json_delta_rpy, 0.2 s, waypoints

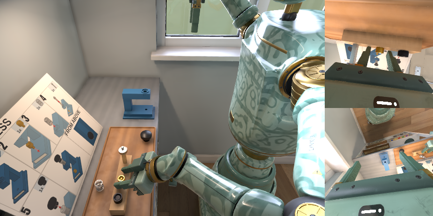R 341 -87 407, 0 0 -100, 0 100 0, 110. L 542 307 53, 81 -13 -57, 17 98 2, 44. Base. Camera 397 641 589, 5 -79 -61, -100 -7 1

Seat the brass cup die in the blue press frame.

{"right": {"position": {"x": 0.1, "y": 0.0, "z": 0.0}}, "left": {"position": {"x": 0.5, "y": 0.1, "z": -0.5}, "grip": 0.04}, "base": {"forward": 0.1, "left": 0.2, "turn_left": 0.0}}
